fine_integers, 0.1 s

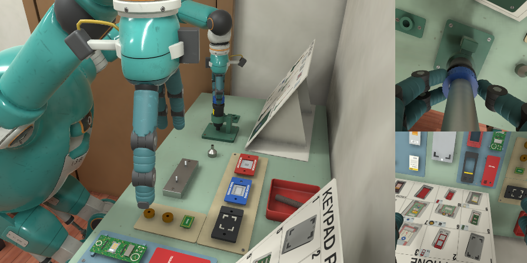R 491 -490 357, 0 0 -100, 0 100 0, 126, tips 0 -75 146, 12 74 147, -12 74 147. L 541 173 134, 0 0 -100, 7 -100 0, 29, tips 0 24 144, 12 -22 145, -12 -22 145. Base. Camera 563 -793 552, -8 87 -49, 100 9 -1
49117,-48985,35678,-2,31413,4,12610,0,-7490,14558,1151,7365,14673,-1152,7365,14673,54140,17334,13406,-31362,-1067,-38,2900,0,2400,14443,1151,-2219,14549,-1152,-2200,14546,0,0,0

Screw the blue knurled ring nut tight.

49107,-48974,35685,-2,31413,1,12610,0,-7487,14559,1152,7360,14675,-1151,7360,14675,54136,17442,13536,-30764,6207,-52,1423,0,850,13975,1151,-1130,14265,-1152,-1108,14258,0,-4,-2
